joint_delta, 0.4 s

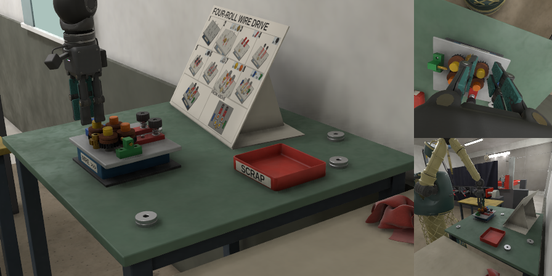R joints 153 -13 13 122 11 -29 28, 592 -52 983, 0 0 -100, 34 94 0, 33. Torso joints 639. Base. Camera -263 -1078 1379, 73 60 -34, 62 -78 -5

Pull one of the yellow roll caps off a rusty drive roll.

R485498499502501518499500 B500500500
